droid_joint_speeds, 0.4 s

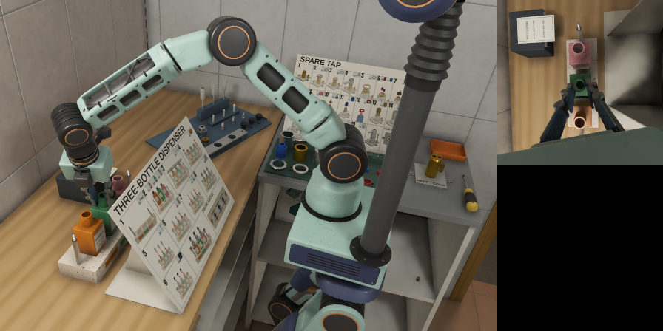R joints -14 43 22 82 -37 68 -59, 564 179 993, 10 -33 -94, -96 -29 0, 25. Torso joints 391. Base. Camera -11 902 1722, 23 -79 -57, -95 -32 7

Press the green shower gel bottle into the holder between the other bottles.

[-0.02, 0.08, -0.02, -0.01, -0.03, -0.05, 0.03, 0.88, -0.001, 0.000, 0.000, 0.000]
